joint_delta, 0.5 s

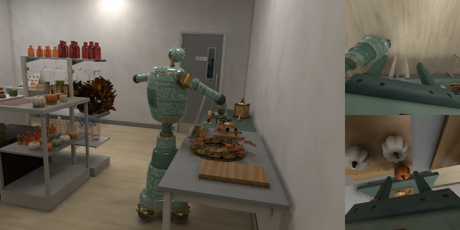R joints 63 30 -89 77 80 -50 14, 538 -106 87, 30 37 -88, -77 64 0, 58. L joints -67 60 82 131 135 -130 2, 195 500 324, 0 0 -100, 83 55 0, 80. Torso joints 455. Base. Camera -1073 -1949 683, 49 85 -22, 87 -49 4

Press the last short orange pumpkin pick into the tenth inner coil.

R475463502432497531457500 B500500500
